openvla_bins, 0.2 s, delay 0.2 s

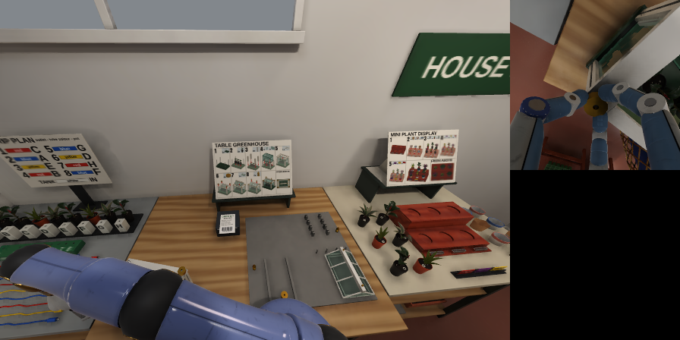R -483 403 512, -1 81 59, 100 -4 6, 19, tips 0 -17 146, 18 2 145, -11 14 146. Base. Camera 805, 0 -81 -58

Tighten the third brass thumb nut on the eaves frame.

128 128 128 128 128 128 7 128 128 128 128 128 128 128 128 128 128 128 128
